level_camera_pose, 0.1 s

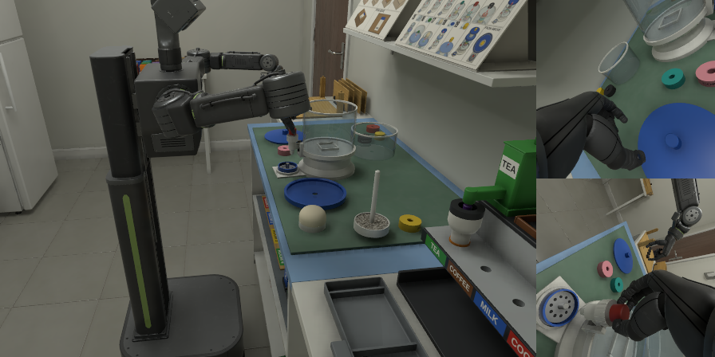R 75 440 1286, 44 90 5, -12 0 99, 18, tips 11 24 104, 20 55 105, 5 54 105, -8 36 47, -18 35 42. L 87 471 1651, 0 100 1, -91 0 41, 30, tips 13 -10 104, 13 -69 105, 5 -36 62, -9 -34 55, -18 -33 50. Base. Camera 603, 0 43 90, 100 1 0
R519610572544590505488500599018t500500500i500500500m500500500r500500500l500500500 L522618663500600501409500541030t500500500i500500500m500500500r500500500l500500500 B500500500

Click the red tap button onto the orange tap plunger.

R520610572544590505488500599002t504528489i498485494m500489496r499501500
